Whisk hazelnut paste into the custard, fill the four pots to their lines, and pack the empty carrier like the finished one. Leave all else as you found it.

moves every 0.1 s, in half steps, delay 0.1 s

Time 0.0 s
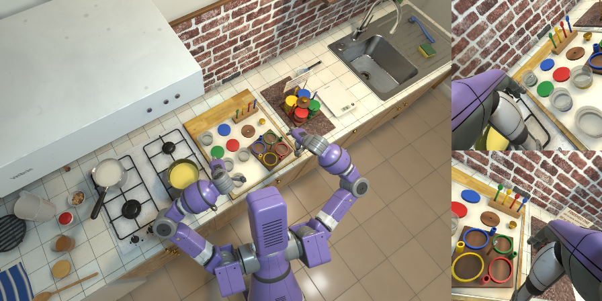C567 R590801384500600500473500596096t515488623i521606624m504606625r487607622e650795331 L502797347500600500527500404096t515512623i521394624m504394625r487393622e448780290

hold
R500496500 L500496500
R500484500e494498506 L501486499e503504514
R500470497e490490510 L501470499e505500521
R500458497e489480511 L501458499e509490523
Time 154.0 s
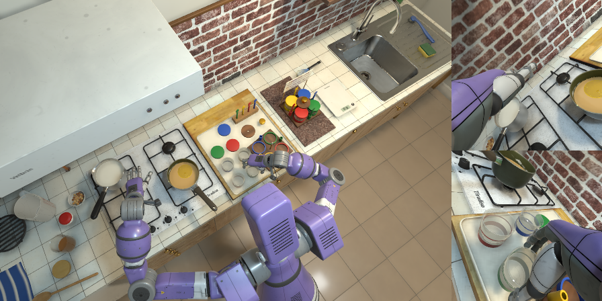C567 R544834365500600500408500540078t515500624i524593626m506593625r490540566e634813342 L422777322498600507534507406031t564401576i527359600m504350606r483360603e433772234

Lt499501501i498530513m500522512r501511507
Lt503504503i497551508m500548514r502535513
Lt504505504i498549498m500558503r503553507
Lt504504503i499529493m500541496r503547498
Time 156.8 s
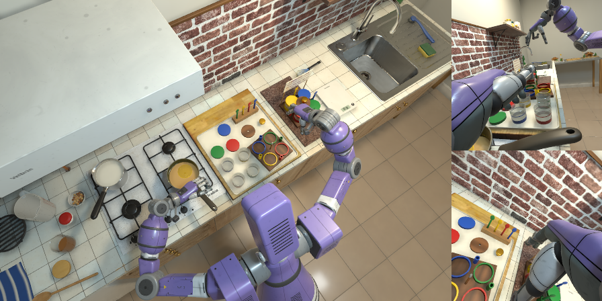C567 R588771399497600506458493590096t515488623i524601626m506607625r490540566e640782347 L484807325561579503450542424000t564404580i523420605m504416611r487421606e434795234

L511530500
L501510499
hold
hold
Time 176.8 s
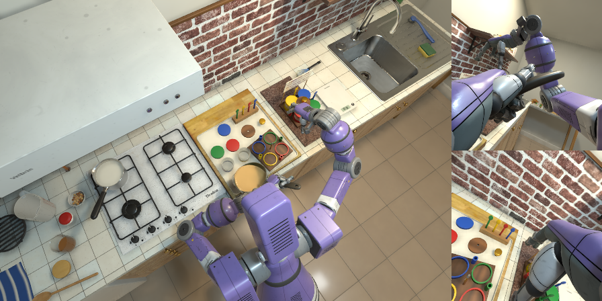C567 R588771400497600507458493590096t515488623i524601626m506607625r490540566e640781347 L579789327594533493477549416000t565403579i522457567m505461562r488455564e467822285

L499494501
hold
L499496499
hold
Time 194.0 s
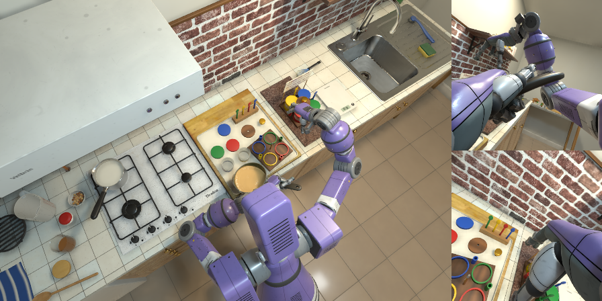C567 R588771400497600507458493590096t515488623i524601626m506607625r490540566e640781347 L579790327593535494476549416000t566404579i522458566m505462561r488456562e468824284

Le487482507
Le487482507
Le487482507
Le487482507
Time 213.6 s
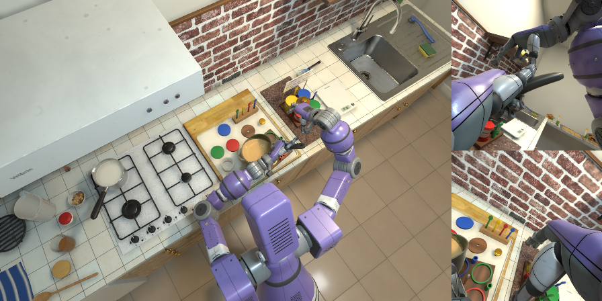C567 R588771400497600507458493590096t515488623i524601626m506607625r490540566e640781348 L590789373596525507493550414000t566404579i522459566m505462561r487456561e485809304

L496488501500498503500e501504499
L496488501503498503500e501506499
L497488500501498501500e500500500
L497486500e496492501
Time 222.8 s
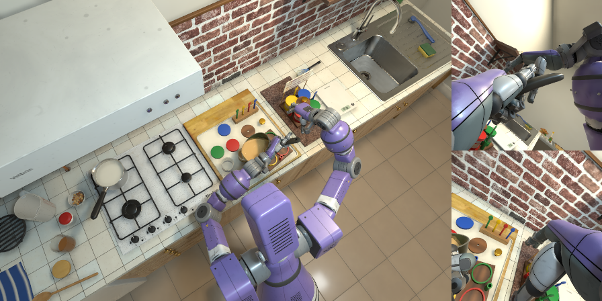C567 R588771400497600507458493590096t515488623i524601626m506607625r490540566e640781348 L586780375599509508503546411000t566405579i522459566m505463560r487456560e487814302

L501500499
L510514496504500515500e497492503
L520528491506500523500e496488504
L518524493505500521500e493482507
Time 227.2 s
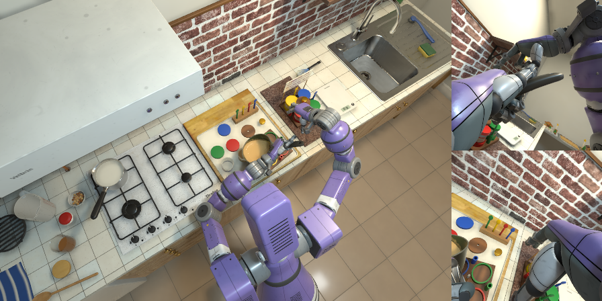C567 R588771400497600507458493590096t515488623i524601626m506607625r490540566e640781348 L589785373598517509499549413000t566405579i522459566m505463560r487456560e488813303

Le492486503
Le492486503
Le492488503
L499496499e492486503
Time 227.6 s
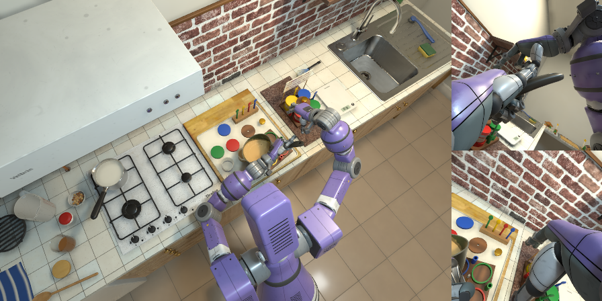C567 R588771400497600507458493590096t515488623i524601626m506607625r490540566e640781348 L589785373598517508499549413000t566405579i522459566m505463560r487456560e488813303

L496498496503500511500e487486502
L491498489504500513500e479486499
L483496480506500514500e469486495
L473496474504500515500e459488488
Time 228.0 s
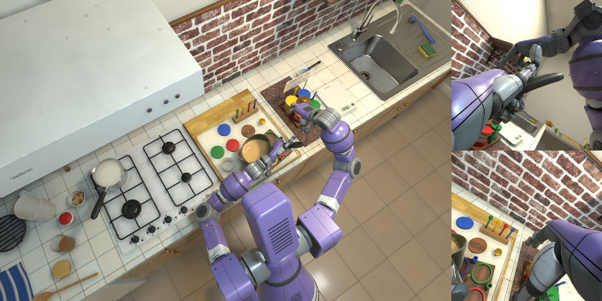C567 R588771400497600507458493590096t515488623i524601626m506607625r490540566e640781348 L588785372598519509498550413000t566405579i522459566m505463560r487456560e486813302

L460496469e447488482
L450498465e439488477
L446500467e435484473
L444498465502502507500e435480470
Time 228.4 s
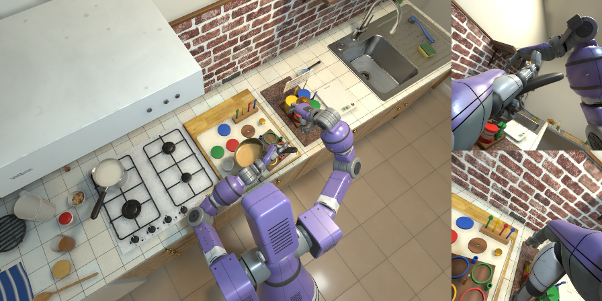C567 R588771400497600507458493590096t515488623i524601626m506607625r490540566e640781348 L579786366597522510497551414000t566405579i522459566m505463560r487456560e478814298

L449498470500502503500e439478471
L454498478499502501500e450480474
L464496485500502500500e459480479
L473494490500502500500e469480486
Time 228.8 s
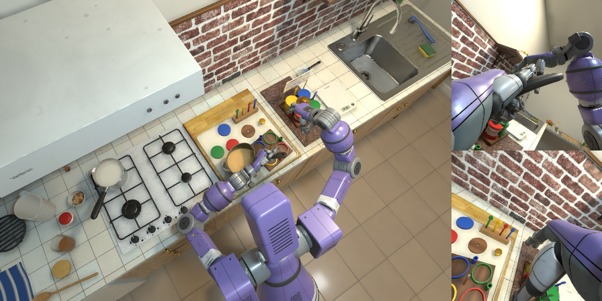C567 R588771400497600507458493590096t515488623i524601626m506607625r490540566e640781348 L568785361598519509498550413000t566405579i522459566m505463560r487456560e468814291

L484496496e479482493
L494496497500500506500e486482500
Le492484503
Lr500499496e492486503
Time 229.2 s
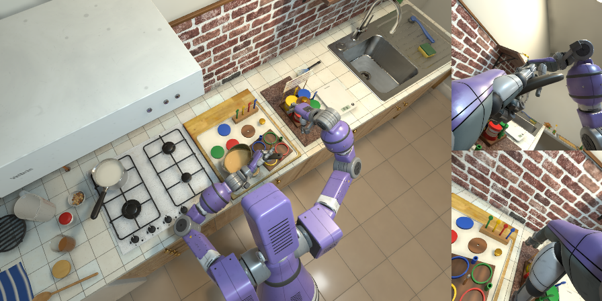C567 R588771400497600507458493590096t515488623i524601626m506607625r490540566e640781347 L565785360598516508499549413000t566405579i522459566m505463560r487456560e464814289

Le493484504
Le492484503
hold
hold
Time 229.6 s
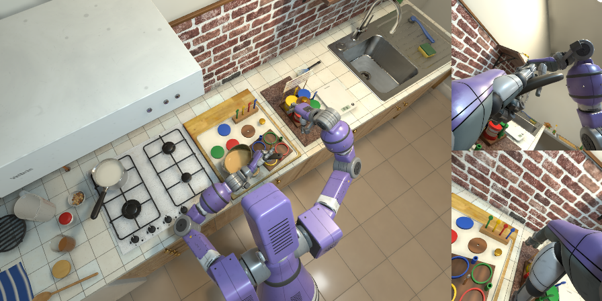C567 R588771400497600507458493590096t515488623i524601626m506607625r490540566e640781348 L566785360598516508499549413000t566405579i522459565m505463560r488457560e464814289

hold
L499492499500502506500
L496488499500504503500
L493488499499504501500
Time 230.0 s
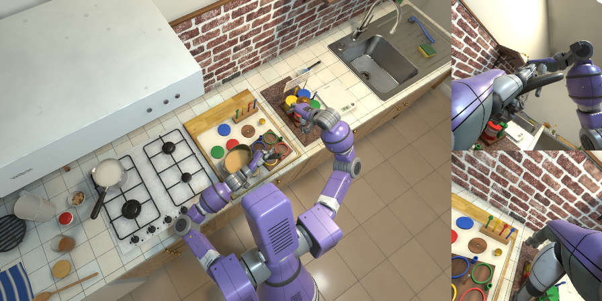C567 R588771400497600507458493590096t515488623i524601626m506607625r490540566e640781348 L565784360599515507499549413000t566405579i522459565m505463560r488457560e464813289

L493488499499504501500
L494488497499504501500
L496488499500504503500
L497492500
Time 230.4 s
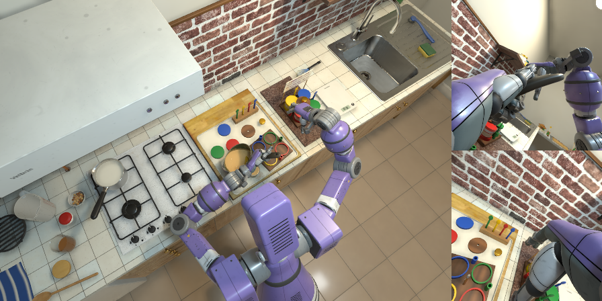C567 R588771400497600507458493590096t515488623i524601626m506607625r490540566e640781348 L564782359599510504499547412000t566405579i522459565m505463560r488457560e461808290

L499494499
hold
L501496499502500507500
hold
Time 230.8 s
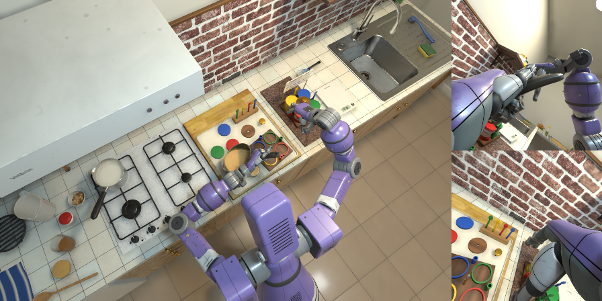C567 R588771400497600507458493590096t515488623i524601626m506607625r490540566e640781348 L564782359599510503498547412000t566405579i522459565m505463560r488457560e460804290

L500496500500500506500
L494486500499500501500
L487480502499500499500
L492484500
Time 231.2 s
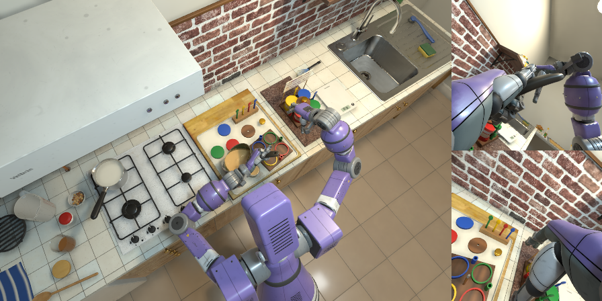C567 R588771400497600507458493590096t515488623i524601626m506607625r490540566e640781348 L563780360600507503500546411000t566405579i522459565m505463560r488457560e460805290

L497492500501500504500
hold
hold
hold
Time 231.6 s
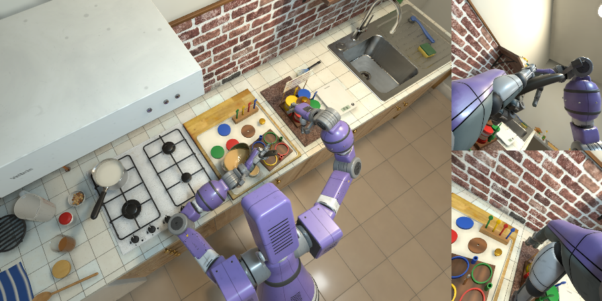C567 R588771400497600507458493590096t515488623i524601626m506607625r490540566e640781348 L562779360600505503501545411000t566405579i522459565m505463560r488457560e459804290

L499492499501500504500
L496490499
hold
hold
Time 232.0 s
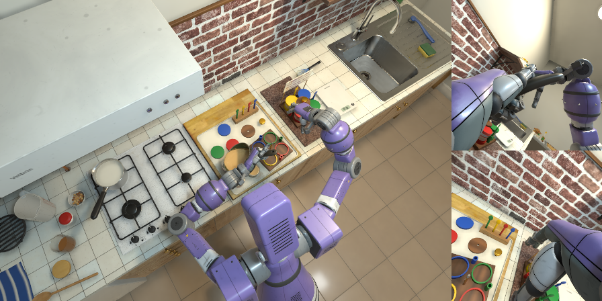C567 R588771400497600507458493590096t515488623i524601626m506607625r490540566e640781348 L561778360600504503501545411000t566405579i522459565m505463560r488457560e459804290

L501498499500500506500
hold
hold
hold
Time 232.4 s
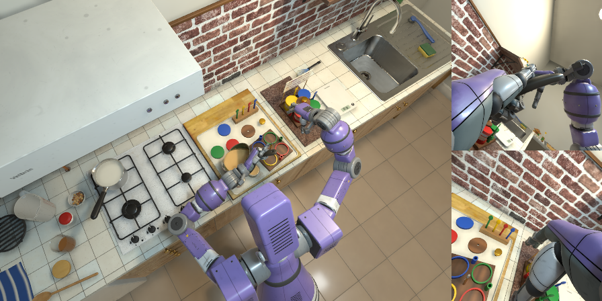C567 R588771400497600507458493590096t515488623i524601626m506607625r490540566e640781348 L561778360600503503502545411000t566405579i522459565m505463560r488457560e459804290

hold
L500496500
L499494499
L497492500501500504500
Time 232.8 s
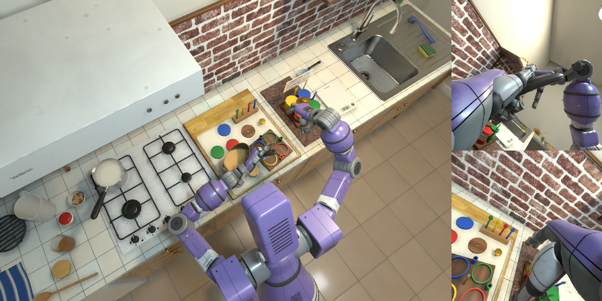C567 R588771400497600507458493590096t515488623i524601626m506607625r490540566e640781348 L561778360600503503502545411000t566405579i522459565m505463560r488457560e459804290

hold
hold
L501496499
hold
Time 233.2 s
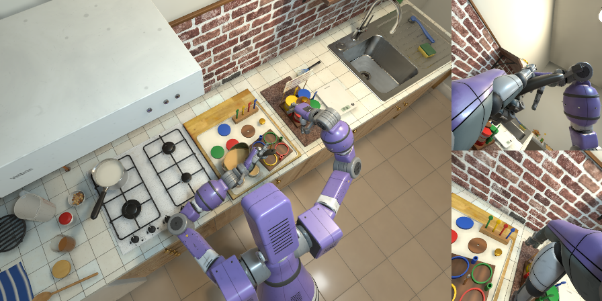C567 R588771400497600507458493590096t515488623i524601626m506607625r490540566e640781348 L561777360600502503502545411000t566405579i522459565m505463560r488457560e459803290

hold
hold
hold
L499494499500500506500
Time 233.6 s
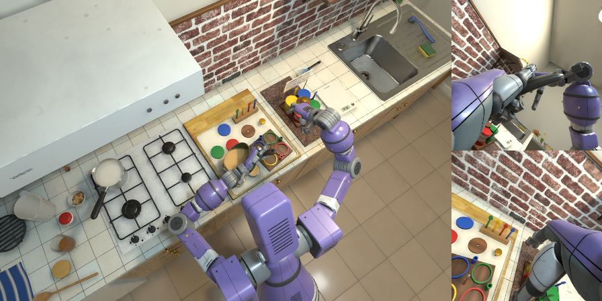C567 R588771400497600507458493590096t515488623i524601626m506607625r490540566e640781348 L561777360600502503502545411000t566405579i522459565m505463560r488457560e459803290

L496492499
L496494499501500504500
hold
hold
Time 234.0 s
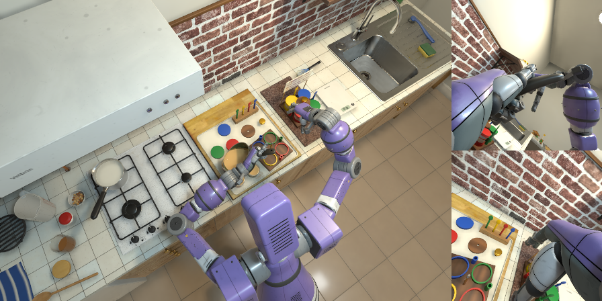C567 R588771400497600507458493590096t515488623i524601626m506607625r490540566e640781348 L560777360600500503503544410000t566405579i522459565m505463560r488457560e459803289

hold
L501496499
L500494500500500506500
L497492500
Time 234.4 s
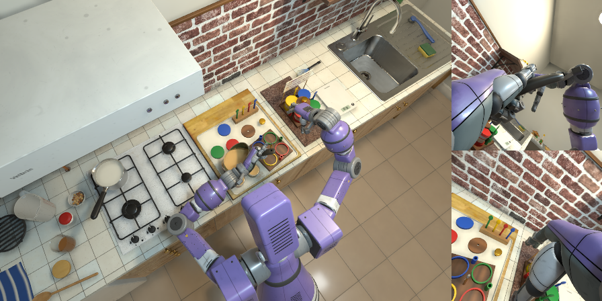C567 R588771400497600507458493590096t515488623i524601626m506607625r490540566e640781348 L560777361600500503503544410000t566405579i522459565m505463560r488457560e459803289

hold
L499496499501500504500
Li501499495
hold
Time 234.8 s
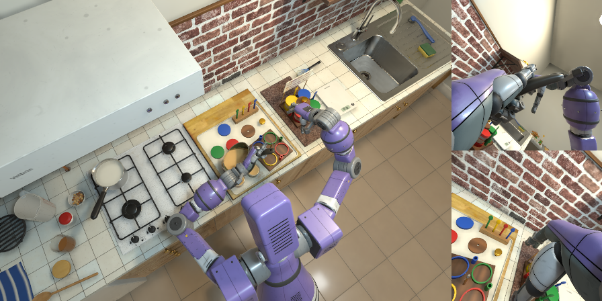C567 R588771400497600507458493590096t515488623i524601626m506607625r490540566e640781348 L559776361600499503503544410000t566405579i522459565m505463560r488457560e458803289

hold
L500494500500500506500
hold
L499494499
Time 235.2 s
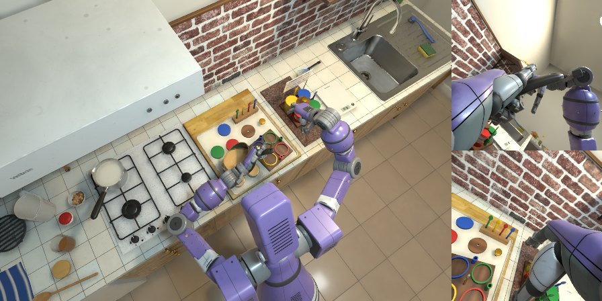C567 R588771400497600507458493590096t515488623i524601626m506607625r490540566e640781348 L559776361600499503504543410000t566405579i522459565m505463560r488457560e459803289

hold
hold
hold
hold
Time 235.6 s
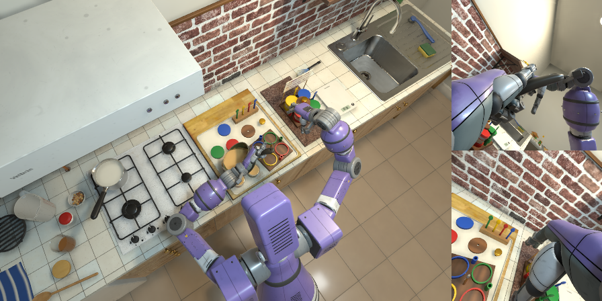C567 R588771400497600507458493590096t515488623i524601626m506607625r490540566e640781348 L559775361600499503504543410000t566405579i522459565m505463560r488457560e458802289

L500494500501500504500
L497492500500500503500
hold
hold
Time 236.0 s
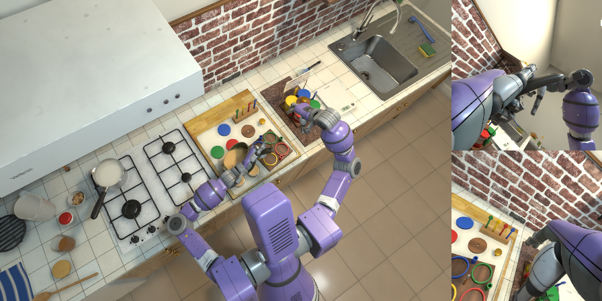C567 R588771400497600507458493590096t515488623i524601626m506607625r490540566e640781348 L559775361600497503504543410000t566405579i522459565m505463560r488457560e458802289

hold
L499494499501500504500
L497494500
L497494500
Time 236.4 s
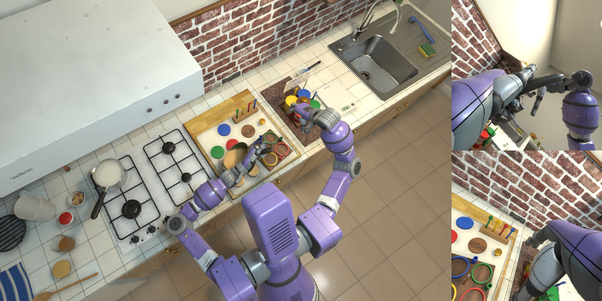C567 R588771400497600507458493590096t515488623i524601626m506607625r490540566e640781348 L558774361600496503505543410000t566405579i522459565m505463560r488457560e458802289

hold
hold
L501498499500500506500
hold
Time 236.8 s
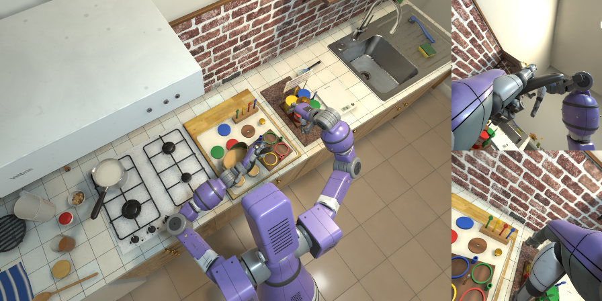C567 R588771400497600507458493590096t515488623i524601626m506607625r490540566e640781348 L558774361600496503505543410000t566405579i522459565m505463560r488457560e458802289

hold
hold
hold
L501496499
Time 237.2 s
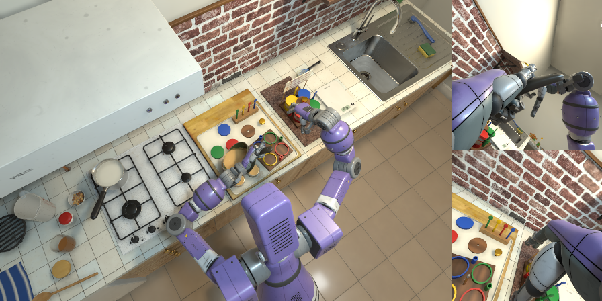C567 R588771400497600507458493590096t515488623i524601626m506607625r490540566e640781348 L558774361600496503505542410000t566405579i522459565m505463560r488457560e458802289

hold
L501496499501500504500
hold
hold
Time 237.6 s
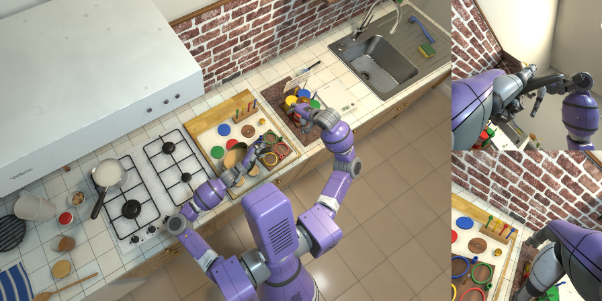C567 R588771400497600507458493590096t515488623i524601626m506607625r490540566e640781348 L558774361600495503505542410000t566405579i522459565m505463560r488457560e458802289

hold
hold
hold
hold
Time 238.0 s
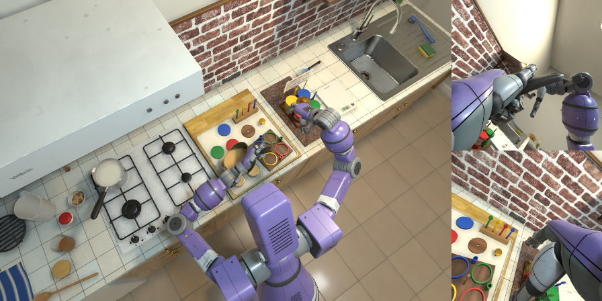C567 R588771400497600507458493590096t515488623i524601626m506607625r490540566e640781348 L558774361600495503505542410000t566405579i522459565m505463560r488457560e458802289

hold
hold
hold
hold
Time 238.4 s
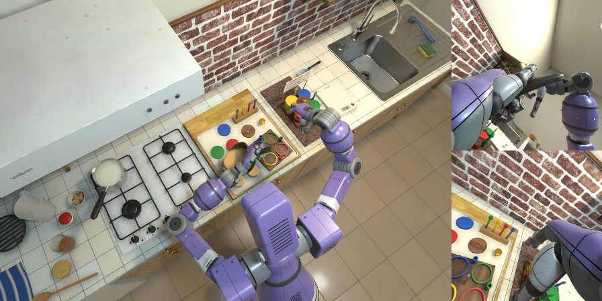C567 R588771400497600507458493590096t515488623i524601626m506607625r490540566e640781348 L558774361600495503505542410000t566405579i522459565m505463560r488457560e458802289

hold
hold
hold
hold
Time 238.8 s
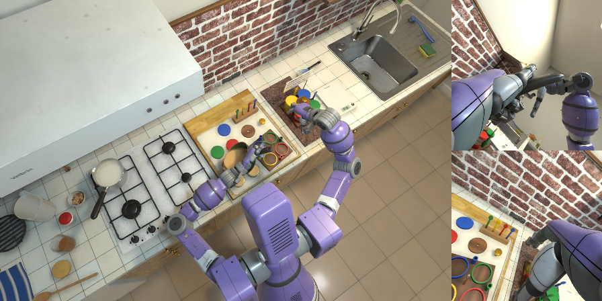C567 R588771400497600507458493590096t515488623i524601626m506607625r490540566e640781348 L558774361600495503505542410000t566405579i522459565m505463560r488457560e458802289

hold
L503500497502500507500
L513512496503500514500
L523524491506500520500
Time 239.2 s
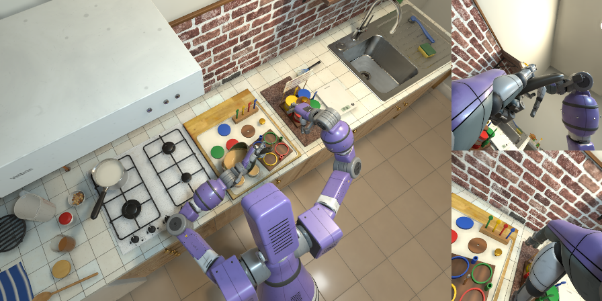C567 R588771400497600507458493590096t515488623i524601626m506607625r490540566e640781348 L558774361600496503505543410000t566405579i522459565m505463560r488457560e458802289

L521522493506500520500
L513512496
L506502497502500510500
hold
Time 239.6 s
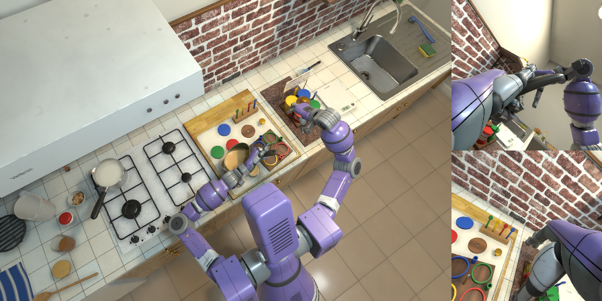C567 R588771400497600507458493590096t515488623i524601626m506607625r490540566e640781348 L562779360600504503501545411000t566405579i522459565m505463560r488457560e460804290

hold
L500498497
hold
hold
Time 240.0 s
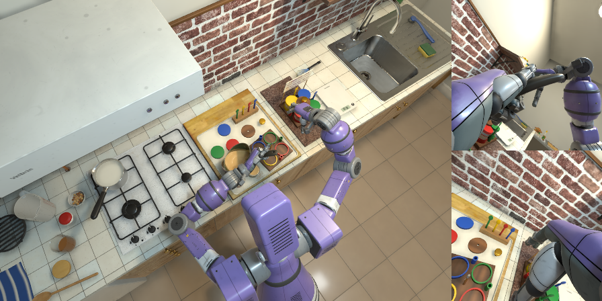C567 R588771400497600507458493590096t515488623i524601626m506607625r490540566e640781348 L562779360600505503501545411000t566405579i522459565m505463560r488457560e460805290

hold
hold
hold
hold
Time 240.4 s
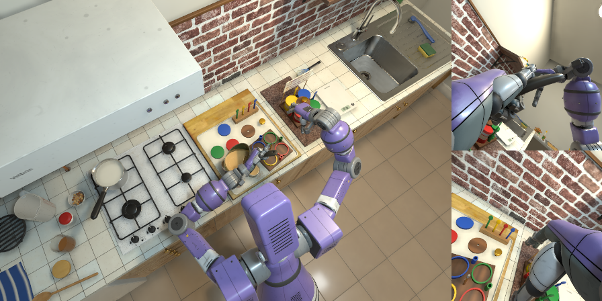C567 R588771400497600507458493590096t515488623i524601626m506607625r490540566e640781348 L562779360600504503501545411000t566405579i522459565m505463560r488457560e460805290

hold
hold
hold
Li500499495
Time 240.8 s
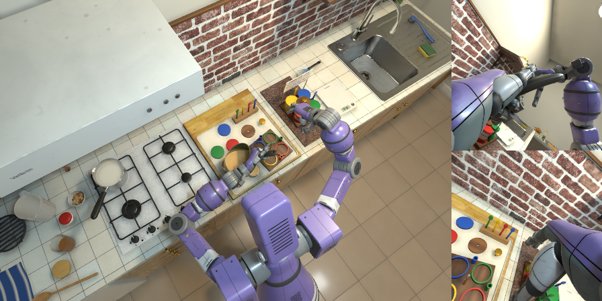C567 R588771400497600507458493590096t515488623i524601626m506607625r490540566e640781348 L562779360600504503501545411000t566405579i522459565m505463560r488457560e460805290

hold
hold
hold
hold
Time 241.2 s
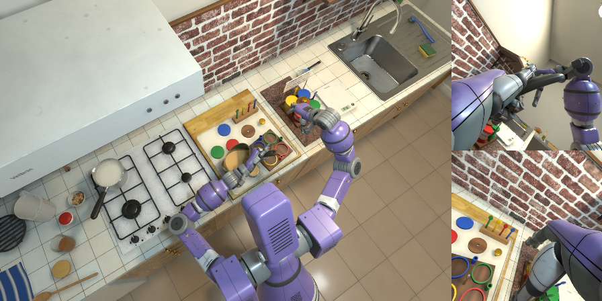C567 R588771400497600507458493590096t515488623i524601626m506607625r490540566e640781348 L562779360600504503501545411000t566405579i522459565m505463560r488457560e460805290

hold
hold
hold
Lr500498496
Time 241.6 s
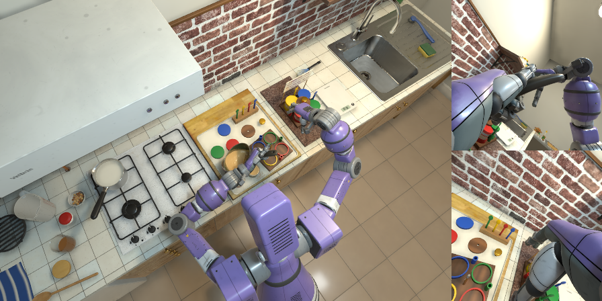C567 R588771400497600507458493590096t515488623i524601626m506607625r490540566e640781348 L562779360600504503501545411000t566405579i522459565m505463560r488457560e460805290

hold
hold
hold
hold
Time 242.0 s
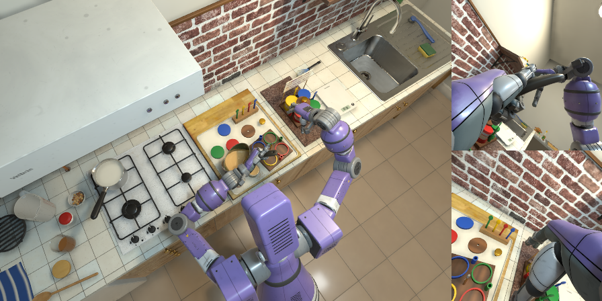C567 R588771400497600507458493590096t515488623i524601626m506607625r490540566e640781348 L562779360600505503501545411000t566405579i522459565m505463560r488457560e460805290

hold
hold
hold
hold
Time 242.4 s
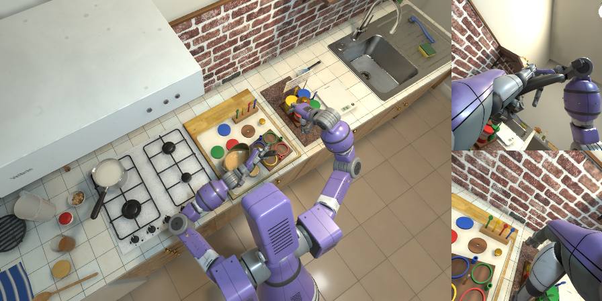C567 R588771400497600507458493590096t515488623i524601626m506607625r490540566e640781348 L562779360600504503501545411000t566405579i522459565m504463560r488457560e460805290

hold
hold
hold
hold
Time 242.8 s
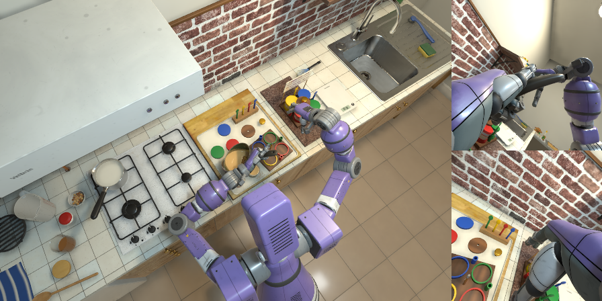C567 R588771400497600507458493590096t515488623i524601626m506607625r490540566e640781348 L562779360600504503501545411000t566405579i522459565m504463560r488457560e460805290

hold
hold
hold
hold
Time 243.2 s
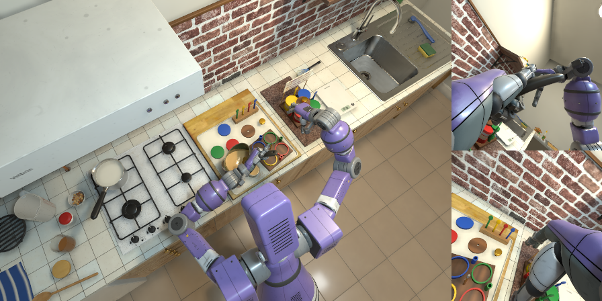C567 R588771400497600507458493590096t515488623i524601626m506607625r490540566e640781348 L562779360600504503501545411000t566405579i522459565m504463560r488457560e460805290

hold
hold
hold
hold
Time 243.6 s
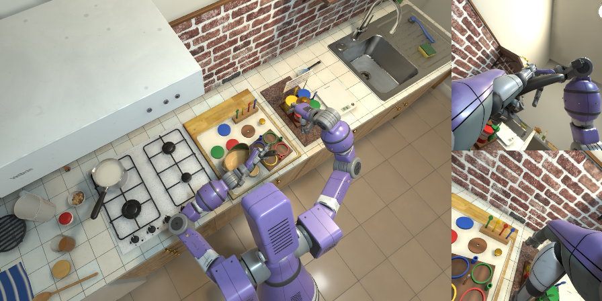C567 R588771400497600507458493590096t515488623i524601626m506607625r490540566e640781348 L562779360600505503501545411000t566405579i522459565m504463560r488457560e460805290

hold
hold
hold
hold
